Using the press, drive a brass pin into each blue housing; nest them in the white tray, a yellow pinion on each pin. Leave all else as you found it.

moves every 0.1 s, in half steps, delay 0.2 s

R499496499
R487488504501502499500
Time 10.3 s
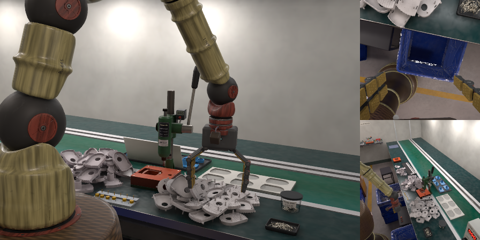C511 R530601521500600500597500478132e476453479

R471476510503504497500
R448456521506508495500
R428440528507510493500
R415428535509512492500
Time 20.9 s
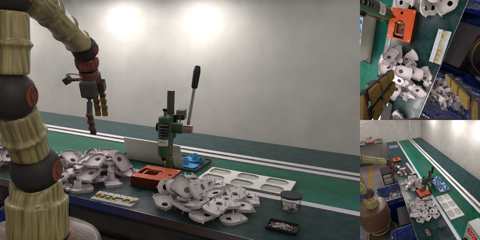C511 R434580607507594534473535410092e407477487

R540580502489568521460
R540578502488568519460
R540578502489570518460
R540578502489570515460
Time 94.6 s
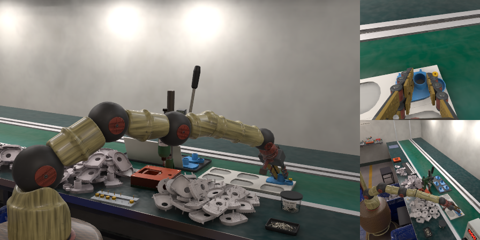C511 R613635662544567559580500440028e497568563

R496492498500500500500
hold
hold
hold
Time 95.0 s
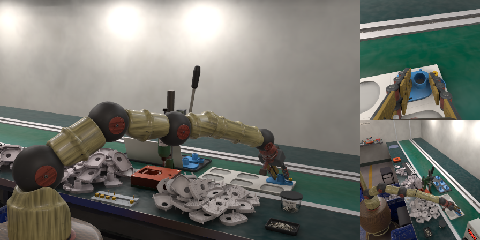C511 R613636662544568559580499440038e497568563

hold
hold
R497492497
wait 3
R488480490
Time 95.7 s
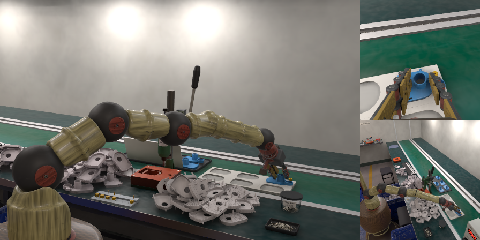C511 R613636662544568559580499440038e497568563

R478462479500500500475
R463440469501504504500
R448436464504512513500
R428436466506522524500
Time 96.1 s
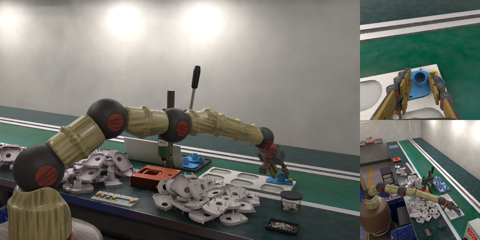C511 R610630659544568559580500440038e493559561

R411438471509530536500
R401438475510534540500
R398440475508536541500
R399442473508538541500
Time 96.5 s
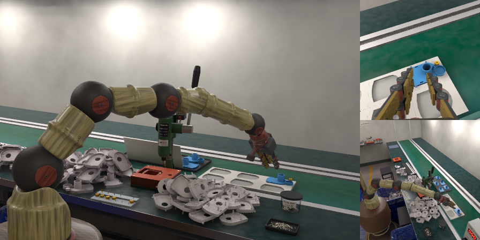C511 R596619654541572556568517428020e483537556

R398444472507540540500
R395448472507542540500
R392452472505542541500
R391460473504544540500
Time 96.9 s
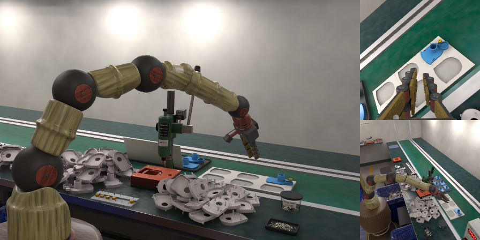C511 R573607648535579550535539415013e470519551

R389466472503544541500
R388472470501546540500
R387476469500548538500
R384484469500548535500
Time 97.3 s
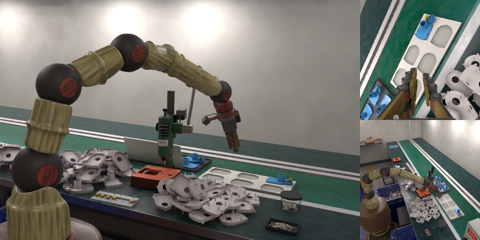C511 R554601643528585545501546411013e458506546

R384490469500548535500
R384496469497548535500
R387500469494550532500
R385506470493550531500
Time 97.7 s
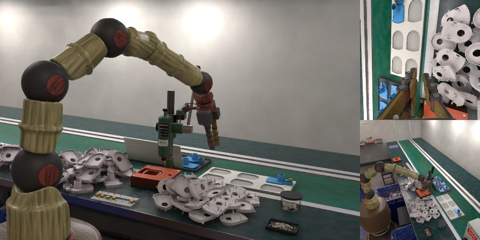C511 R528598636520591537457542420013e446498541

R385510470493548528500
R387516469492548527500
R388520470491548525500
R389528469489546524500
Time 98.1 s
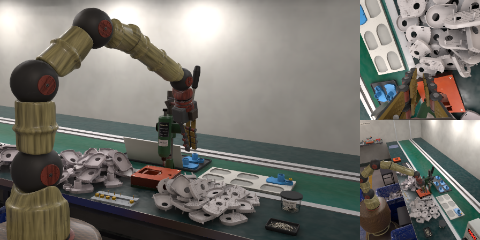C511 R508600631514595529429530436013e437493537

R391532470489546521500
R392538469488544519500
R395542472488542517500
R399548471488540514500
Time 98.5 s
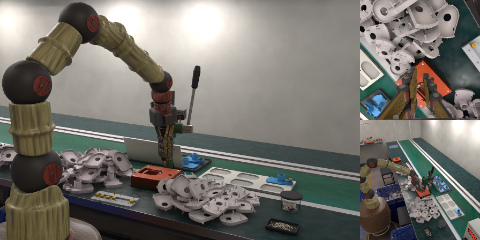C511 R486607625507598519409515461013e429491534

R402552471487540512500
R403556472488538511500
R405556474487536509500
R412552472487532507500
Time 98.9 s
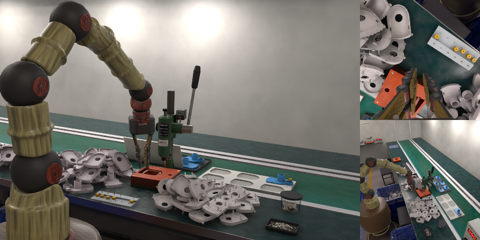C511 R466617620503600510401504488013e425492535

R423544476488528505500
R443534482491520502500
R464520487496514501500
R482508492
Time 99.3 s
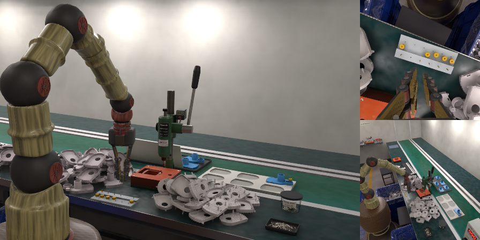C511 R448628616500600501400500509013e422493538

hold
Re501510504
hold
hold
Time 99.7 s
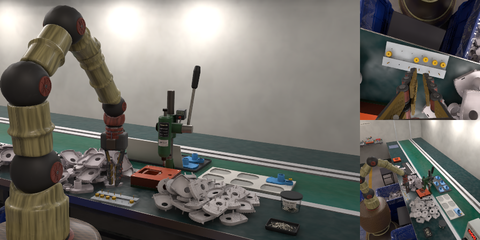C511 R445630615500600500401500514013e421494539

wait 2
R503498497
R504500496
R506500497
hold
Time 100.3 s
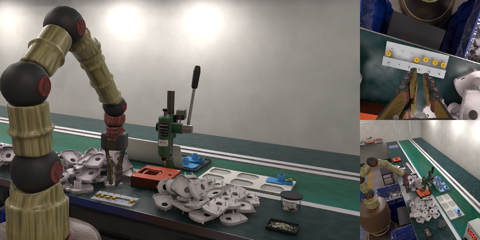C511 R445630615500600500401500514013e421494539

hold
hold
R499508499
R497520497500502500500
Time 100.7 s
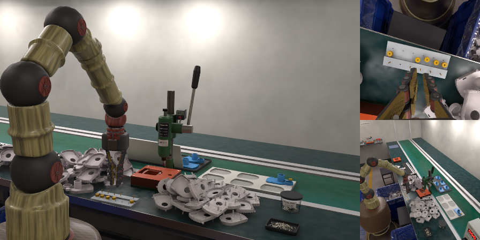C511 R446631615500600500401500514013e421494539

R497528497
R500524497
R500520497
R500514497
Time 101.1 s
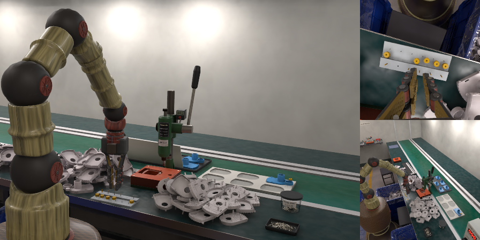C511 R445636615500600499401500514013e422496542

R501506499
hold
hold
R500496497500500500488
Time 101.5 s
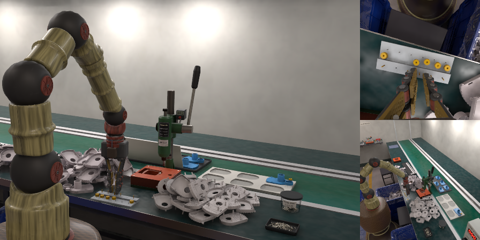C511 R445638615500600499401500514013e423497543

hold
hold
hold
hold
hold
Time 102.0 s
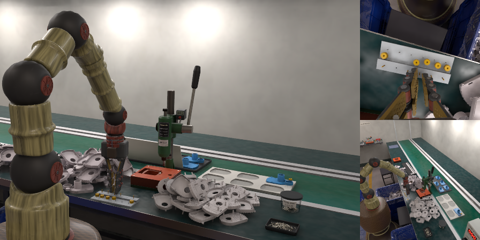C511 R445638615500600499401500514002e422497543

hold
hold
hold
hold
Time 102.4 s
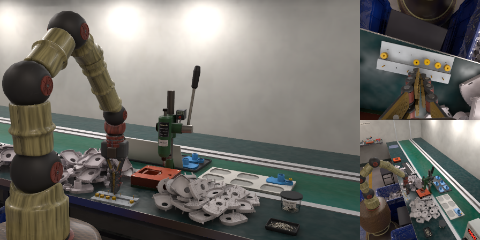C511 R445638615500600499401500514000e422497543

R500484497
R506472500503500500500
R532470511511506498500
R563482524521512494500
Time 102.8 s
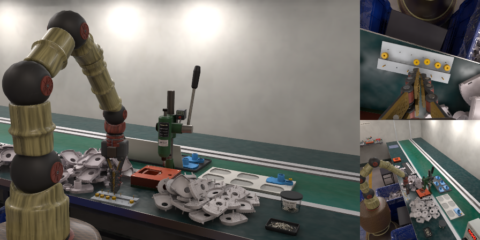C511 R446635615500600500401500514001e422496541

R588494536530516488500
R595502541533516486500
R574516530525512488500
R545530516516508491500
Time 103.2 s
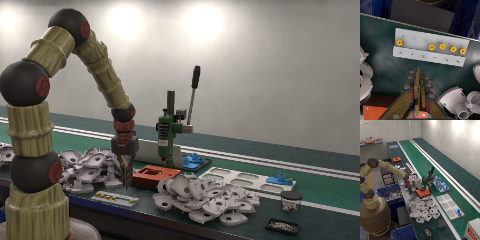C511 R461634622507598517403502524001e425496539

R518530505
R504520496
R498510489
R495510483
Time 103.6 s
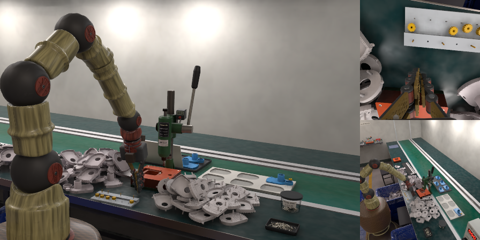C511 R467639624512596524404505528001e427498540

R495512480
R495512480499502501500
R495512480
R495510483
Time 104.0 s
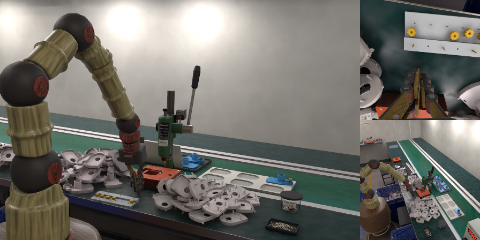C511 R466641621512596524404505528002e427498539

R496510484
R496510487
R498508489
hold
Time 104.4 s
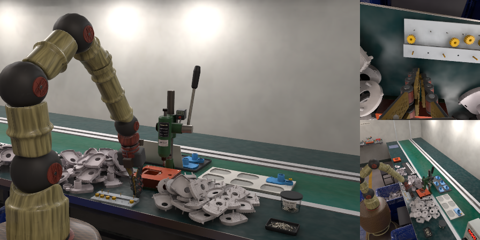C511 R466642619512596524404505529001e427498539

hold
R498492491506500497500
R496476490513500493500
R497470494517500492500
R500476497514500495500
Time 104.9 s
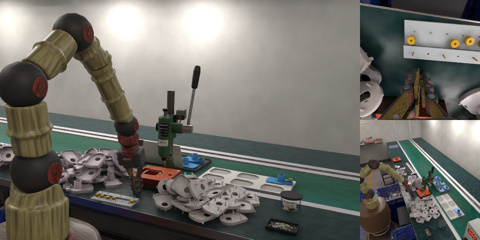C511 R465641618514595528404506529001e425497535

R501486499510500496500
R503488500509500495500
R501486499509500495500
R501486499512500495500
